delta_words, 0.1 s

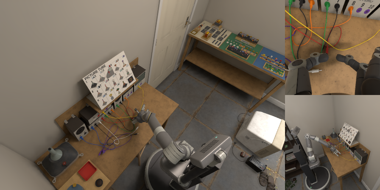R 43 1380 756, -35 81 46, 66 -13 74, 21, tips 0 -23 158, 30 125 157, 0 21 160, -30 122 159. Camera 1460, 6 81 59, 100 -7 0

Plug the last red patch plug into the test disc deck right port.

R left 6 down 8 near 20 cw 2 tipleft 1 open 1t500500500i500499500m500500500r500503497
